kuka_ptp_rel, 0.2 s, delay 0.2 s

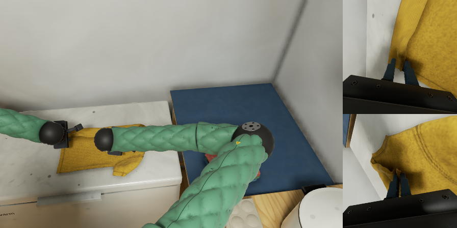R joints 81 45 -107 118 -145 77 8, 746 -177 33, 56 -16 -81, -80 14 -58, 6. L joints 98 28 -127 111 -138 63 21, 785 73 32, 58 6 -81, -81 -8 -59, 22. Torso joints 743. Camera 49 -334 945, 69 -5 -73, -4 -100 3

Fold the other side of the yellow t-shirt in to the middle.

R: PTP_REL {A1 0.79, A2 1.07, A3 0.07, A4 2.77, A5 0.46, A6 1.51, A7 0.59}
R: GRIP(30.5)
L: PTP_REL {A1 1.17, A2 0.55, A3 0.29, A4 2.76, A5 0.51, A6 1.59, A7 0.73}
L: GRIP(30.4)
SET_torso({t1 5.6})
